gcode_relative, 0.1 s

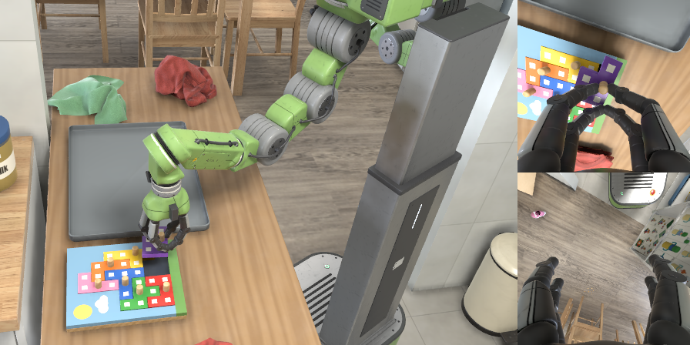R 443 -287 117, 0 0 -100, 0 100 0, 126, tips 18 -74 147, 18 74 147, -18 74 147, -18 -74 147. L 32 710 90, -1 0 -100, -22 -98 0, 8, tips 18 11 146, 18 -13 146, -18 -4 146, -18 6 145. Base. Camera -717 1244 1051, 53 -57 -63, -65 -75 12

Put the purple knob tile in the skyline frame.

T2 G91 G1 X-4.6 Y1.8 Z-3.1 A0.0 B0.1 C1.1 S0.5
